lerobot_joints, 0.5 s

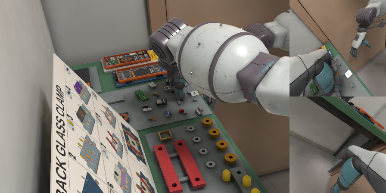R joints -16 13 -15 121 -6 -62 20, 351 -147 677, -9 -2 -100, 100 3 -9, 119, tips 21 -14 152, 30 130 154, 6 130 154. L joints 57 42 -70 106 77 -56 -35, 540 31 854, 0 0 -100, -6 100 0, 3, tips 24 -41 133, 27 -75 135, 9 -55 93. Torso joints 553. Base. Camera 585 902 1407, 6 -84 -54, -99 1 -11
{"right_j1.pos": -16.1, "right_j2.pos": 13.0, "right_j3.pos": -14.8, "right_j4.pos": 120.8, "right_j5.pos": -6.3, "right_j6.pos": -61.8, "right_j7.pos": 19.5, "right_grip.pos": 100, "right_thumb_x.pos": 21.3, "right_thumb_y.pos": -13.7, "right_thumb_z.pos": 151.9, "right_index_x.pos": 29.9, "right_index_y.pos": 129.6, "right_index_z.pos": 153.6, "right_middle_x.pos": 5.8, "right_middle_y.pos": 130.3, "right_middle_z.pos": 154.5, "left_j1.pos": 56.5, "left_j2.pos": 42.1, "left_j3.pos": -69.6, "left_j4.pos": 105.6, "left_j5.pos": 77.2, "left_j6.pos": -55.7, "left_j7.pos": -35.2, "left_grip.pos": 3, "left_thumb_x.pos": 24.1, "left_thumb_y.pos": -41.3, "left_thumb_z.pos": 133.1, "left_index_x.pos": 26.7, "left_index_y.pos": -75.1, "left_index_z.pos": 135.2, "left_middle_x.pos": 8.7, "left_middle_y.pos": -54.8, "left_middle_z.pos": 93.0, "t1.pos": 553.0, "forward.pos": 0.0, "left.pos": 0.0, "turn_left.pos": 0.0}

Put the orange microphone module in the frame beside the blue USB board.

{"right_j1.pos": -16.1, "right_j2.pos": 13.0, "right_j3.pos": -14.8, "right_j4.pos": 120.8, "right_j5.pos": -6.3, "right_j6.pos": -61.8, "right_j7.pos": 19.5, "right_grip.pos": 100, "right_thumb_x.pos": 21.2, "right_thumb_y.pos": -13.5, "right_thumb_z.pos": 151.9, "right_index_x.pos": 30.0, "right_index_y.pos": 129.5, "right_index_z.pos": 153.6, "right_middle_x.pos": 5.7, "right_middle_y.pos": 130.2, "right_middle_z.pos": 154.5, "left_j1.pos": 56.6, "left_j2.pos": 42.1, "left_j3.pos": -69.6, "left_j4.pos": 105.7, "left_j5.pos": 77.4, "left_j6.pos": -55.8, "left_j7.pos": -35.5, "left_grip.pos": 0, "left_thumb_x.pos": 24.1, "left_thumb_y.pos": -45.3, "left_thumb_z.pos": 133.1, "left_index_x.pos": 26.7, "left_index_y.pos": -70.1, "left_index_z.pos": 135.2, "left_middle_x.pos": 8.7, "left_middle_y.pos": -54.8, "left_middle_z.pos": 93.1, "t1.pos": 553.0, "forward.pos": 0.0, "left.pos": -0.1, "turn_left.pos": 0.0}
